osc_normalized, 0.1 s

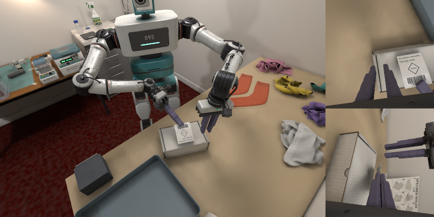R 519 69 132, 81 46 -36, 40 1 92, 0. L 577 173 129, 1 -10 -99, 3 -99 10, 20. Base. Camera 935 -40 676, -70 6 -71, 17 98 -8

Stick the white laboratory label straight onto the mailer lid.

[-0.009, 0.001, -0.027, 0.000, 0.000, 0.000, 1.00, 0.002, -0.058, -0.009, 0.014, 0.001, 0.000, 0.68, 0.000, 0.000, 0.000]
